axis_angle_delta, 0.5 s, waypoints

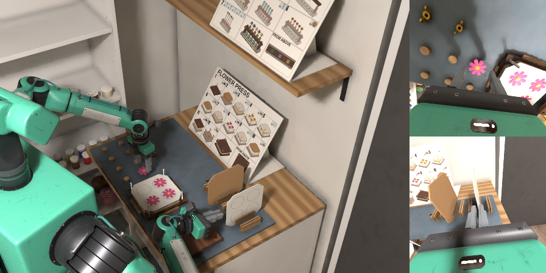R 597 -159 108, 92 -28 -26, -29 -96 0, 6. L 647 246 58, 0 -1 -100, -14 -99 1, 55. Base. Camera -283 -822 1366, 59 49 -64, 64 -77 0

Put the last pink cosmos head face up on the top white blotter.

right position: 0.0 0.0 0.0; gripper: 0.8
left position: -0.1 0.1 -2.5; rotation: 0.63 -0.65 0.42 0.1
base: 0.0 0.0 0.0
